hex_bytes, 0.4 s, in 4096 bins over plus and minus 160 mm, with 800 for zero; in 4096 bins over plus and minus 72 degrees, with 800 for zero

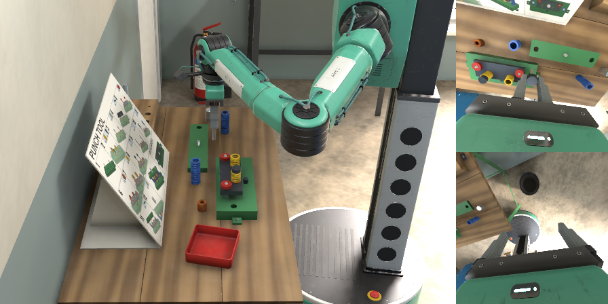R 36 626 2007, 0 100 0, 14 0 99, 110. L -23 801 1428, 0 100 0, -3 0 100, 23. Base. Camera 962, 1 53 85, 100 -2 0

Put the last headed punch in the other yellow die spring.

8007FC7FF8008008000005A85437FC800800800FEC800800800
